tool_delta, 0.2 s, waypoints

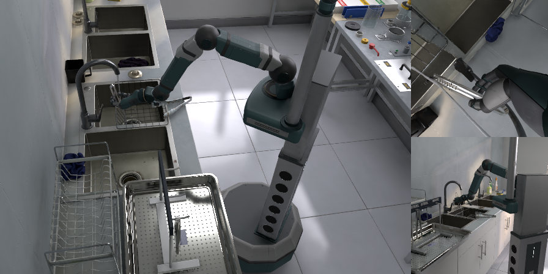R -341 1211 1440, -72 21 66, -63 21 -75, 19, tips 16 27 125, 24 60 126, 7 62 126. Base. Camera 1376, 5 71 70, 100 -7 0

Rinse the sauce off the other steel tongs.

R504495486499499510485t500504499i499498499m500498499 B500500500
